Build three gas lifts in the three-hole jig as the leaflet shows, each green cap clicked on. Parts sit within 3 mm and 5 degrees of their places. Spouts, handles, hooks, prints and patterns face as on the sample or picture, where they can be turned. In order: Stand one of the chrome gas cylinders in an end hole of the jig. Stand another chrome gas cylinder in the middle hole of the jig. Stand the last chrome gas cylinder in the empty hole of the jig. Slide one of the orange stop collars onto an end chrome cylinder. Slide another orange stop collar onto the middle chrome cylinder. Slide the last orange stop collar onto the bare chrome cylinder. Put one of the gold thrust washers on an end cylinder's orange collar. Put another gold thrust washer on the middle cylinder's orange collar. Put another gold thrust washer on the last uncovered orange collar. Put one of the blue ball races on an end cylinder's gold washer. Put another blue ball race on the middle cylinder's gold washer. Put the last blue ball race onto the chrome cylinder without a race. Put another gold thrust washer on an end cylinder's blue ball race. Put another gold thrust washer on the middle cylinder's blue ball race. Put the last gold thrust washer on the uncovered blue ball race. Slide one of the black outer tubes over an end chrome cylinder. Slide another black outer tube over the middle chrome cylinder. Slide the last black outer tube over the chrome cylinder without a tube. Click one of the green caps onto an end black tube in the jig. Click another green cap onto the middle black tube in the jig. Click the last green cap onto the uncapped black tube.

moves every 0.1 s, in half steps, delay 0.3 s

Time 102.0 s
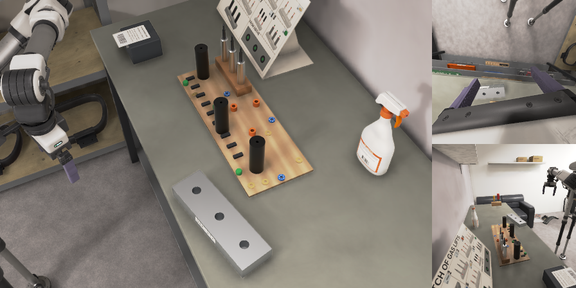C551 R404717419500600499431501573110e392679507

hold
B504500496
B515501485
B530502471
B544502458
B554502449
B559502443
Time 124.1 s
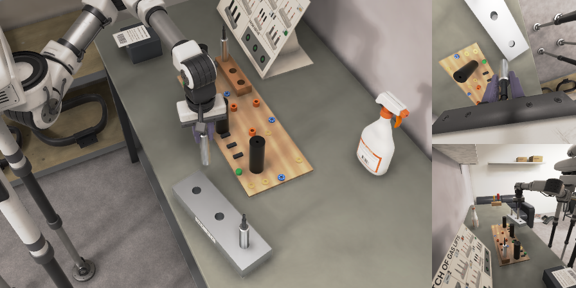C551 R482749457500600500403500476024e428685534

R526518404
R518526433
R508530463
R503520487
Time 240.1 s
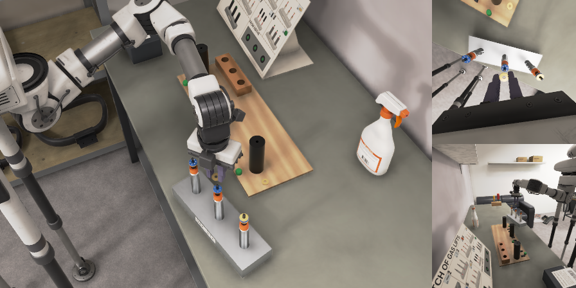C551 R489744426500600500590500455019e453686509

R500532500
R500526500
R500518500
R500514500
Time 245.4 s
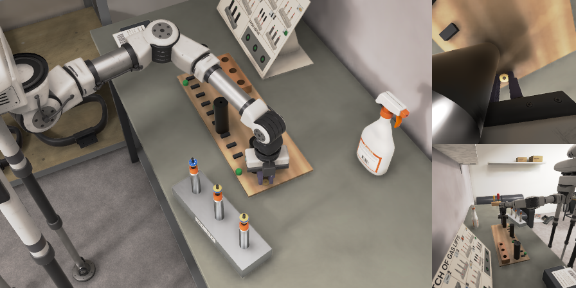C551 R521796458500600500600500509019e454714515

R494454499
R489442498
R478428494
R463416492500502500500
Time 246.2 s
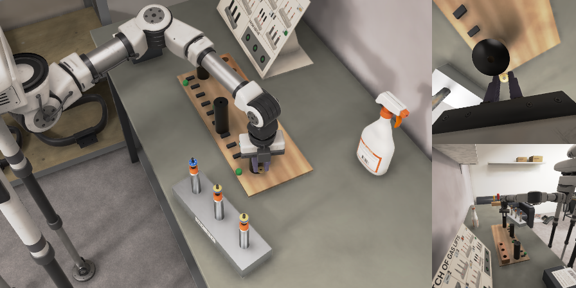C551 R515774456501600500600499508019e449700519

R418426481500510502500
R416428481500512502500
R416430481500512502500
R418438479498512502500
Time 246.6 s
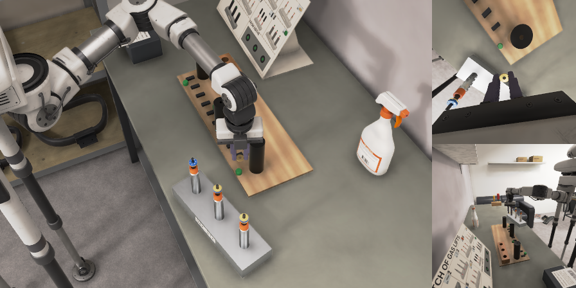C551 R501759453501600500600499501019e444693523

R418450479498512502500
R433474484500508500500e480488511
R459504490
R480518494
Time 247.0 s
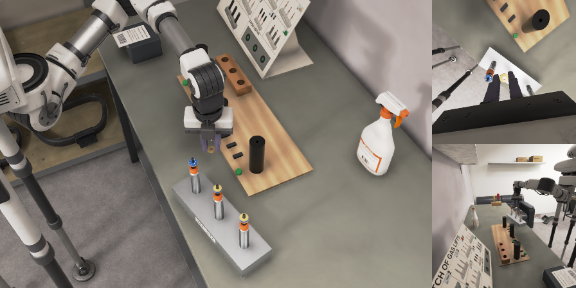C551 R481743448500600500600500491019e435682527

R493512497
hold
hold
hold
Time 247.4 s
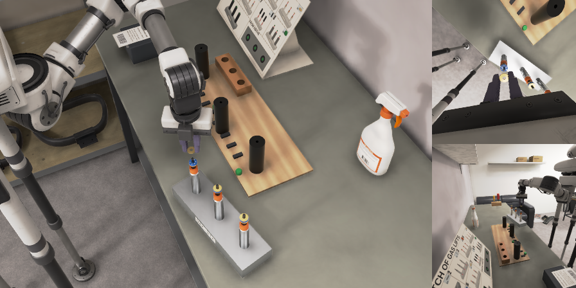C551 R473743446500600500599500489019e433682528

hold
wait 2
R500514502
R503528503
R503536503
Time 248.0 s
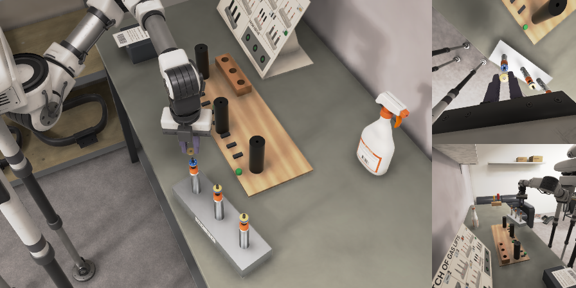C551 R473743446500600500599500489019e433682528

R500538502
R500532502500502500500
R500524500
R500518500
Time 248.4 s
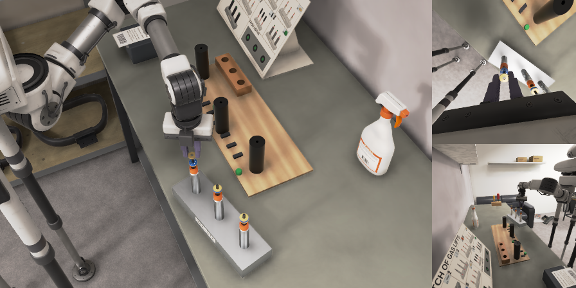C551 R474750447500600500599500489019e434685529

R500514500
R500508500
hold
hold
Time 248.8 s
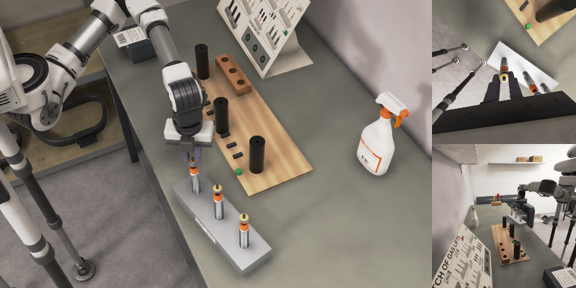C551 R474755447500600500599500488019e435687529

R500502500500500500539
hold
hold
hold
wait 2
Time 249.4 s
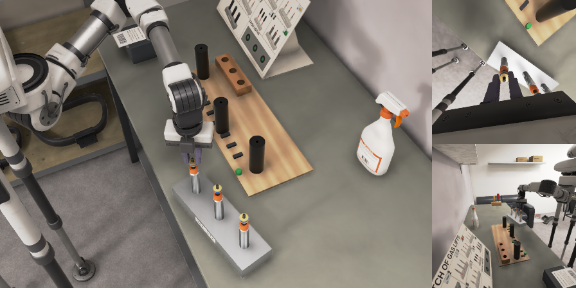C551 R474755447500600500599500488023e435687529

hold
hold
R500490500
R502474502
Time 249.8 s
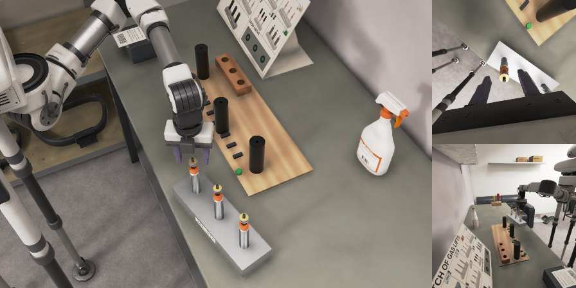C551 R474755447500600500599500488058e435687529

R514462507
R535456519500502500500
R558466532500506500500
R577486543500512500500e508516500
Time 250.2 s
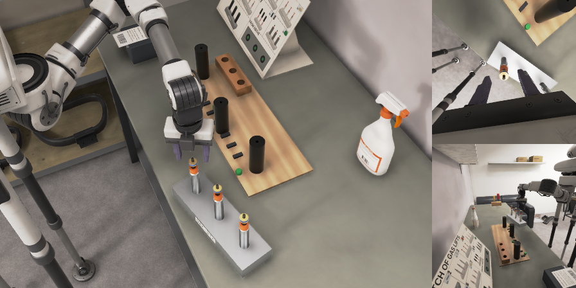C551 R475750448500600500599500488058e434685529

R588506546500514500500e518530498
R590520548500514500500
R590528548500514500500
R588534546500514500500
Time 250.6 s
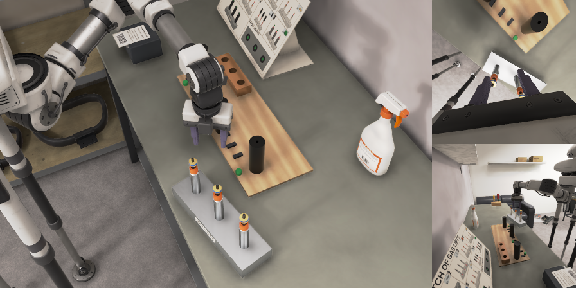C551 R490746456500600500598500481058e436687529

R583542543500514498500
R574550539500512498500
R553552529
R528548516
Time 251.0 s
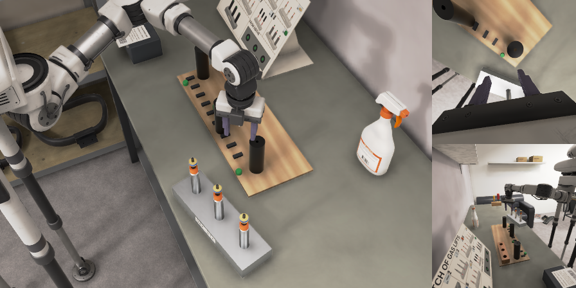C551 R508753466499600500596501471058e441694527

R511532504
R502514502
R500502500
hold
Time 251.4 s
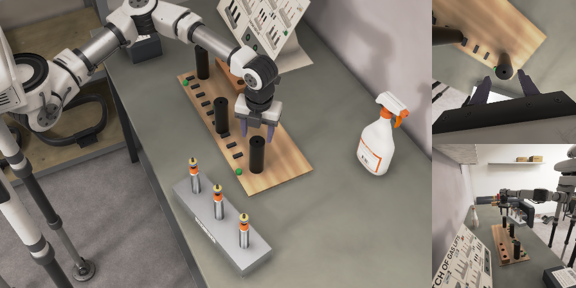C551 R516763470500600499595500468058e444700525

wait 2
R500514500
R500528500
R500544500500502500500
R500550500
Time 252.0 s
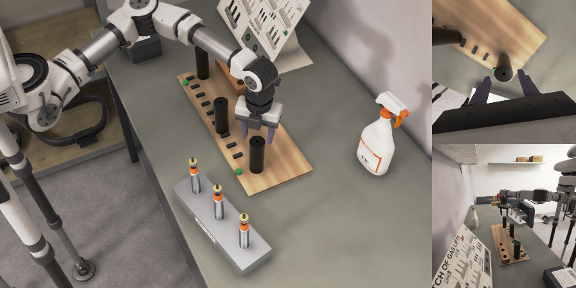C551 R516763470500600500595500468058e444700525

R500540500
R500526500
R500512500
hold
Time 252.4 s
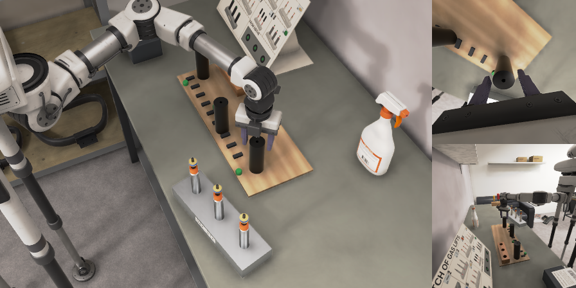C551 R516772470500600500595500468058e444705526

R500500500
hold
R500500500500500500460
R500500500500500500460
R500500500500500500460
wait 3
R500500500500500500460
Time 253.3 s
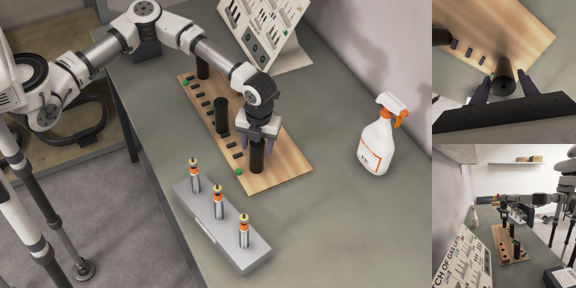C551 R516775470500600500595500468058e444705526

R500500500500500500490
R500496500500500500490
R500482498500500500490
R498460492
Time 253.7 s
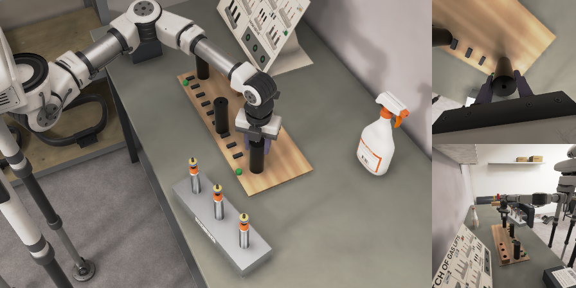C551 R516775470500600500595500468043e444705526

R494436473
R491418451
R487414433e520462469
R487418423
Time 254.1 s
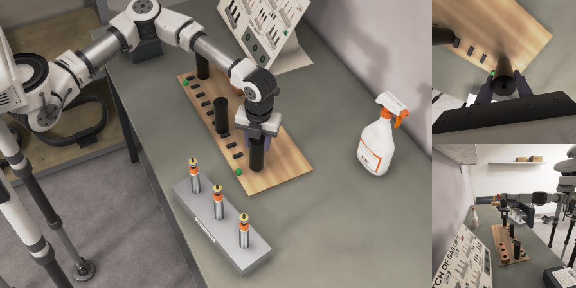C551 R515768468500600499595500468043e445702525

R486424419
R486426417
R483430414502498500500
R483432412
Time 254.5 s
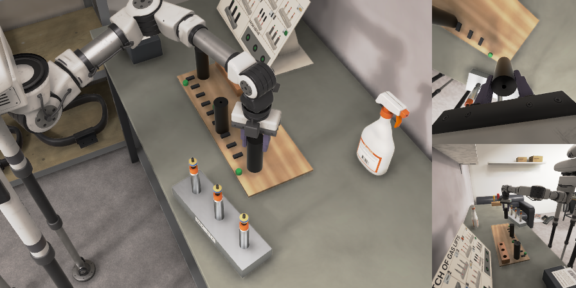C551 R513750452500600500595500468043e449693517

R484434409500500500500
R484434409
R484436407
R483442405
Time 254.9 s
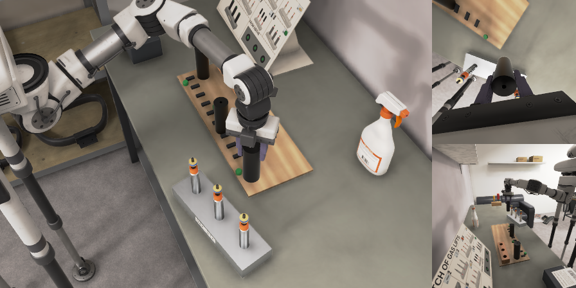C551 R509736433500600500595500468043e455685505

R484450407
R486464415
R489490441
R493514467
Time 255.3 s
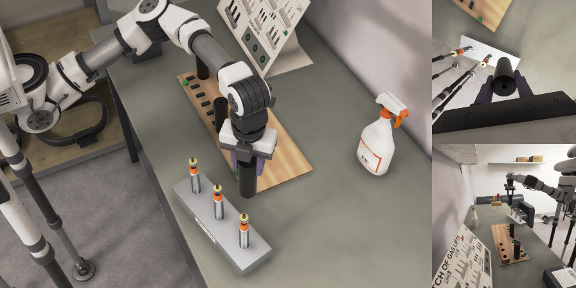C551 R506725416500600500595500468043e458680494

R497514488
hold
R500498500
hold
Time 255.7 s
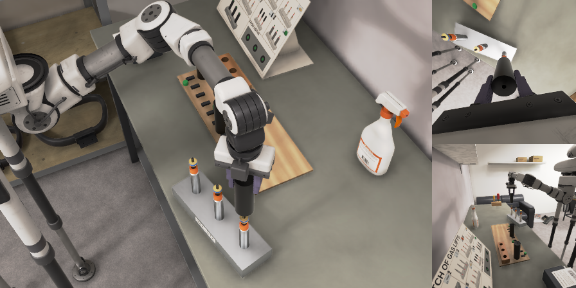C551 R504724404500600500595500468043e461678483

hold
R500516500
R500534500
R498550502
R498556500
R500558500
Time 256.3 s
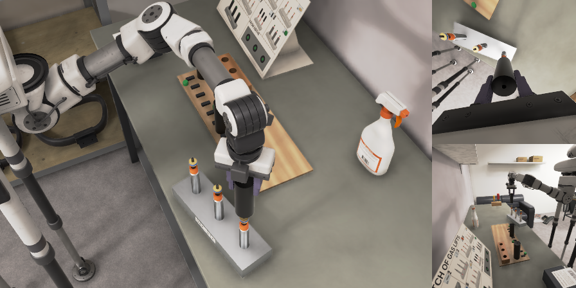C551 R504727404500600500595500468043e462680484

R500558500
R498558502
R498558500
R500558500
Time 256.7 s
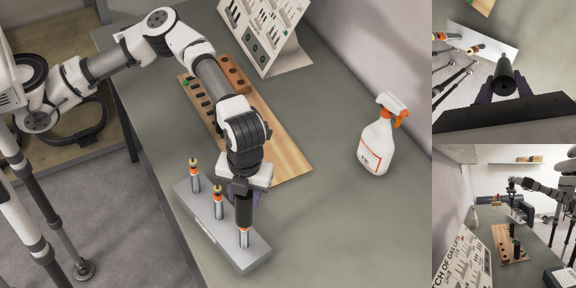C551 R504739404500600500595500468043e463685485

R500556500
R500550500
R498540500
R498530500
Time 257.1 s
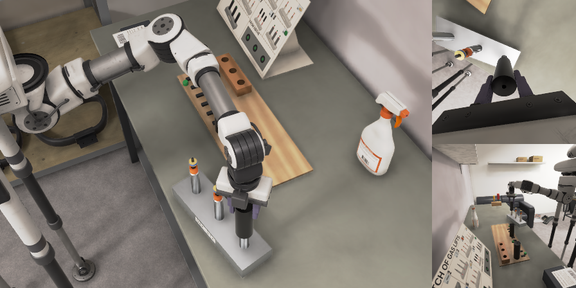C551 R504750404500600500595500468043e465689486

R500522500
R500516500
R500512500
R500506500
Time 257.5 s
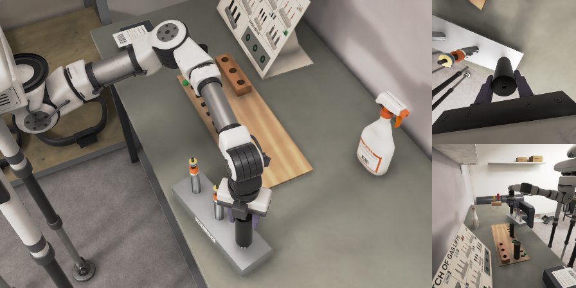C551 R504760404500600500595500468043e466694486

hold
hold
R500498500
hold
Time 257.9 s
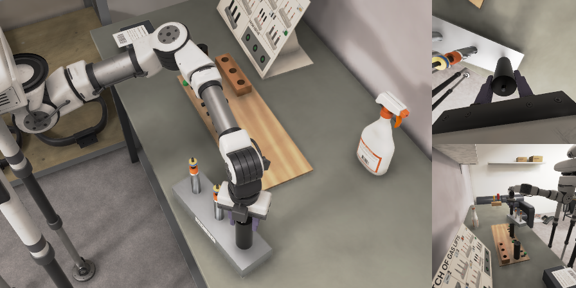C551 R504762404500600500595500468043e466695486

hold
hold
R500500500500500500515
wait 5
R500494500
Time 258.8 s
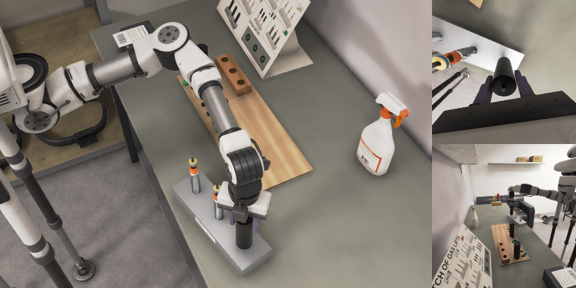C551 R504762404500600500595500468058e466695486

R500480500
R498462502
R498440509
R496432528
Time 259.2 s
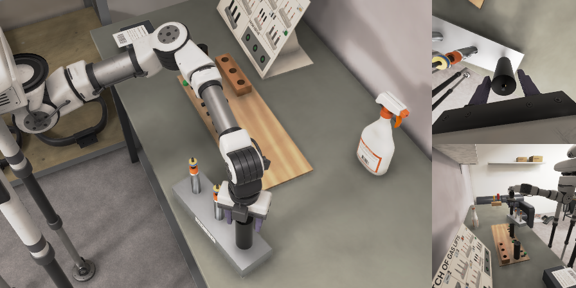C551 R504762404500600500595500468058e466694486

R494446559
R490466586
R487482601
R488492605
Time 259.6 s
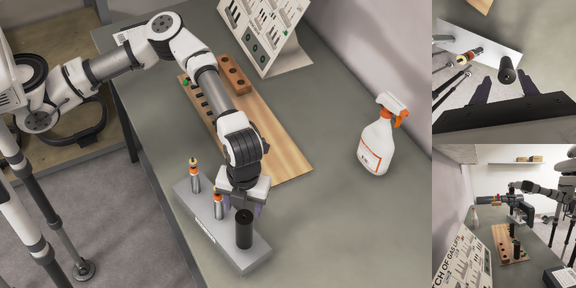C551 R503748411500600500595500468058e462687492

R488500607
R487504607e448508581
R487508609
R488510607
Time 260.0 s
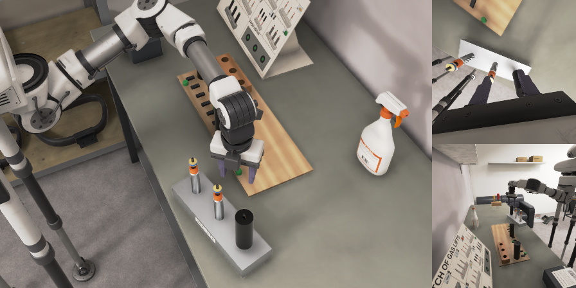C551 R501746433500600500595500468058e452685510

R488512607
R487512607
R487514607
R488514605
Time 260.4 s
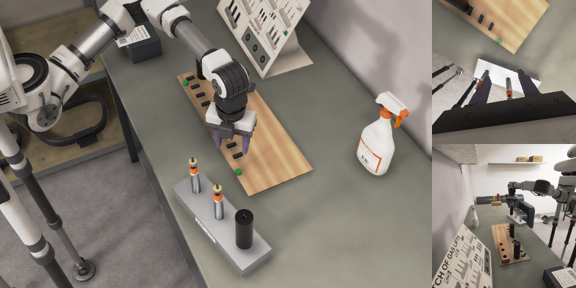C551 R498747453500600500595500468058e442687522

R488516605e438520546
R488520605
R488522605
R490526603
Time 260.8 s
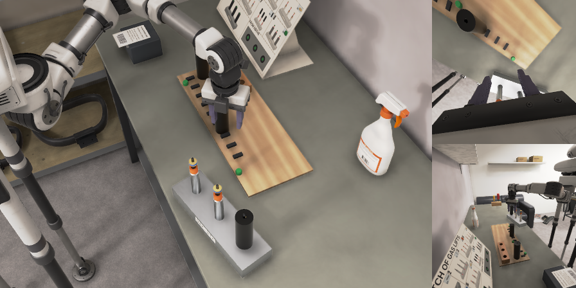C551 R495751479500600500595500468058e425690537

R490532596
R491538580
R495538550500500500500
R496530521
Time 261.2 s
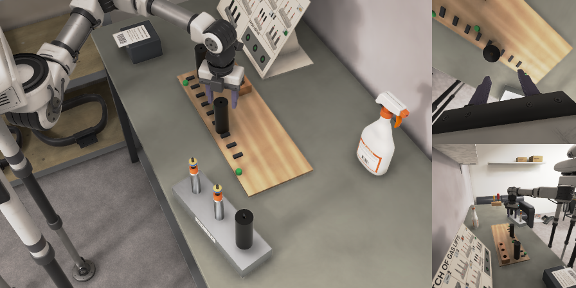C551 R493757501500600500595500468058e413695544

R499516506
hold
hold
hold
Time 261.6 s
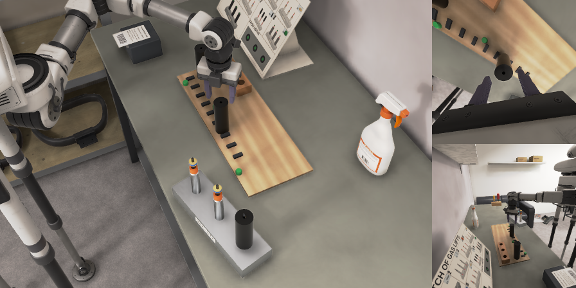C551 R492763508500600500595500468058e409698546

hold
R500514500
R500528502
R500544502
R500550500
R500542498
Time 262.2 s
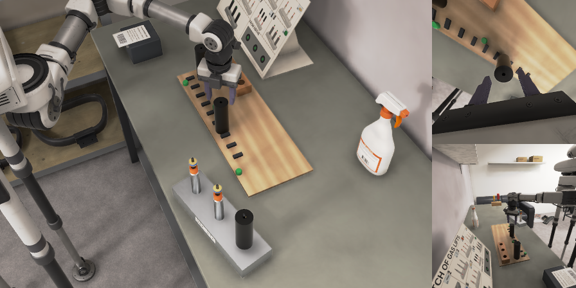C551 R492766508500600500595500468058e410699546

R500528500
hold
hold
R500500500
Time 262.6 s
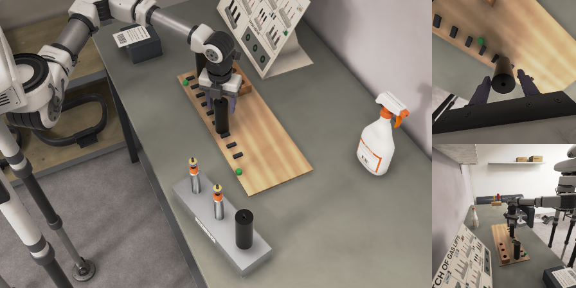C551 R492774508500600500595500468058e410703546

hold
R500500500500500500460
R500500500500500500460
R500500500500500500460
hold
R500500500500500500460
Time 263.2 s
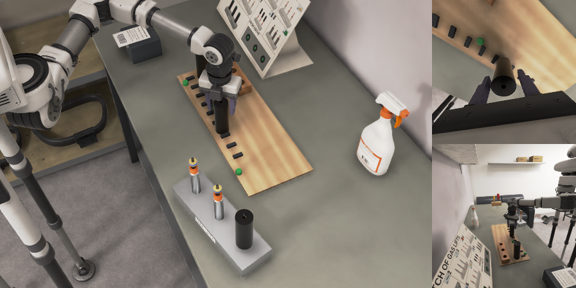C551 R492775508500600500595500468058e410704546

R500500500500500500490
R500496500500500500490
R500484498500500500490
R501468494
R499458486
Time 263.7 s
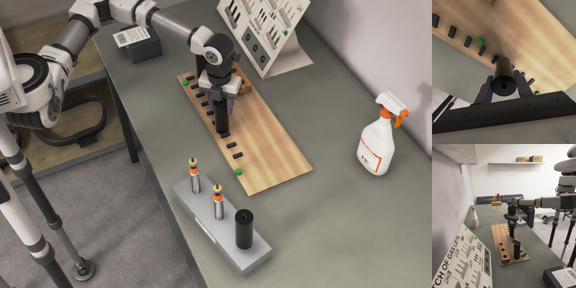C551 R492775508500600500595500468043e410704546

R499454476
R500446461
R498438443
R496434427
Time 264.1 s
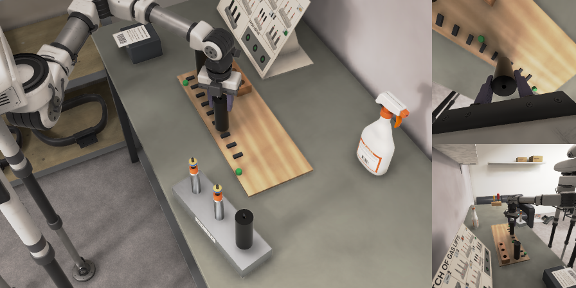C551 R492769506500600500595500468043e410701546

R497432419
R497434413
R497438411
R496440409
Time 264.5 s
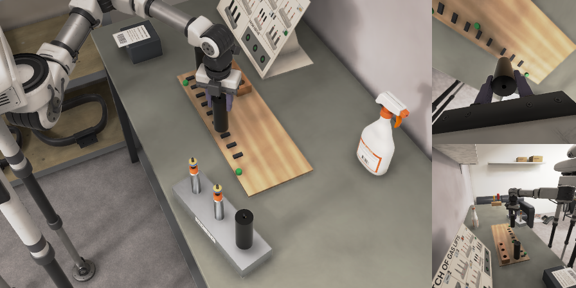C551 R491754491501600500595500468043e416691542

R496442407
R496442405e550476458
R498444404e560500458
R498446406e561498452
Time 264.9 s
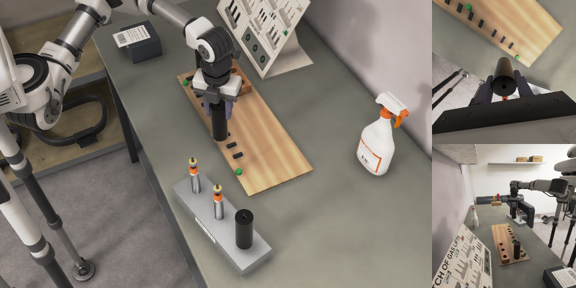C551 R491741471500600500595500468043e425683534

R498448404e555480443
R495450403500500500500
R495452403e549470432
R498460404e555498435
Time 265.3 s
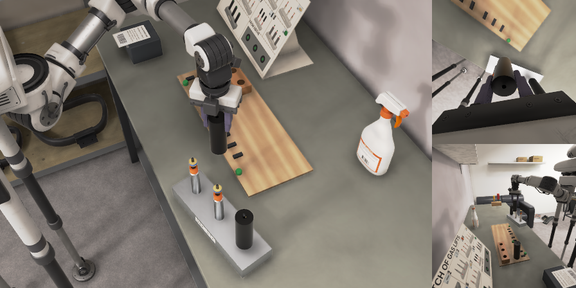C551 R490729450500600500595500468043e437681524

R497474413e554508437
R499498437e535508455
R499514466
R499514488
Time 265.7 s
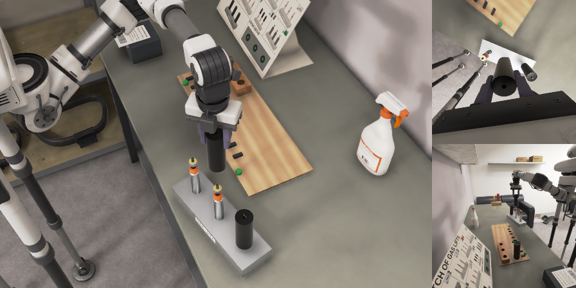C551 R489721430500600500595500468043e449678510

R500506498
hold
hold
hold
